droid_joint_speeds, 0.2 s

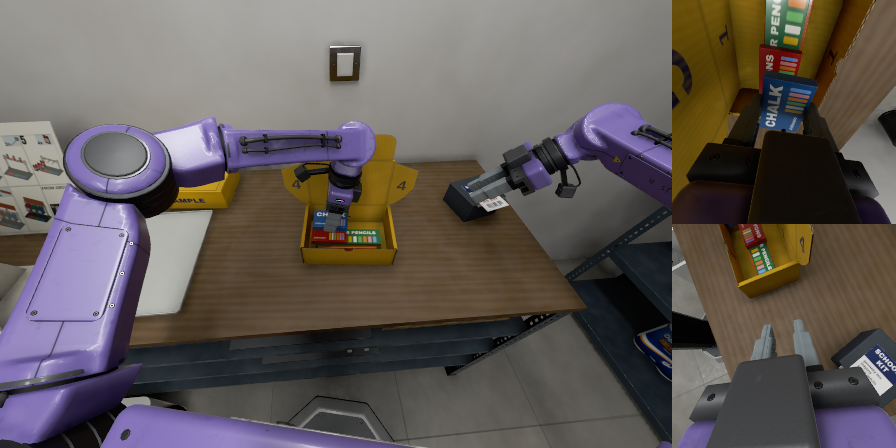R joints 117 54 62 75 -8 -89 -48, 587 -256 200, 5 65 -75, 100 -9 0, 26. L joints 115 13 63 78 -34 -105 4, 539 71 121, -2 21 -98, -100 -7 1, 54. Torso joints 717. Base. Head 7 49. Camera 127 9 580, 65 8 -76, 12 -99 0

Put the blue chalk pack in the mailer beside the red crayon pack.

[0.00, 0.00, 0.00, 0.00, 0.00, 0.00, 0.00, 0.72, -0.20, -0.75, 0.02, -0.94, 0.25, -0.24, 0.08, 0.44, -0.002, 0.000, 0.000, 0.00, 0.00, 0.00]
